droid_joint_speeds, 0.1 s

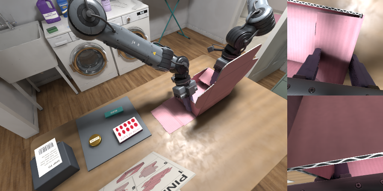R joints 32 25 -96 78 4 -53 91, 421 -85 881, 53 2 -85, -3 100 0, 7. L joints 27 26 -60 79 -60 -44 115, 384 116 919, 2 -12 -99, -5 99 -12, 58. Torso joints 786. Base. Camera 658 -411 1418, -60 26 -76, 49 87 -9

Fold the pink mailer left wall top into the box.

[0.00, -0.01, 0.00, -0.03, 0.00, 0.02, 0.00, 1.00, 0.03, 0.19, -0.90, 0.41, 1.46, -0.79, -0.36, 0.58, 0.008, 0.000, 0.000, 0.00]
